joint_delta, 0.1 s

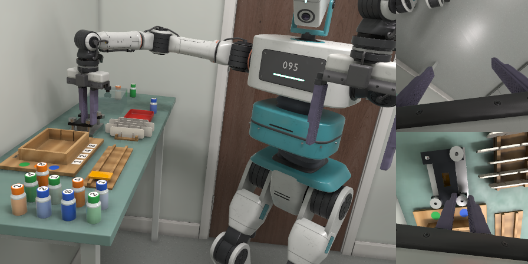R joints 98 67 -97 71 -87 91 159, 488 -518 61, 0 0 -100, -42 91 0, 23. L joints -36 134 49 95 124 -91 36, 445 294 229, 0 0 -100, 0 100 0, 128. Torso joints 323. Base. Camera 1091 481 457, -71 -61 -34, -67 73 9

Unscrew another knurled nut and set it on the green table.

R495500505500498500380477 L500501500499500500500500 B500500500
